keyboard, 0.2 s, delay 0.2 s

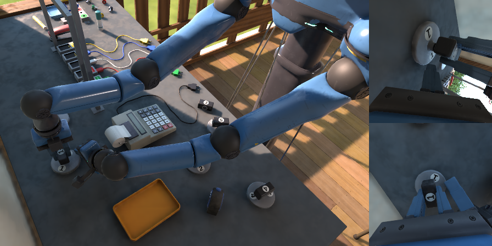R -319 750 456, 0 100 0, 88 0 47, 28. L -275 777 486, -66 53 54, -41 -85 33, 0. Base. Camera 1678, 7 78 63, 100 -9 0

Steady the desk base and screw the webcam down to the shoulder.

R> f2 x28 L> f3
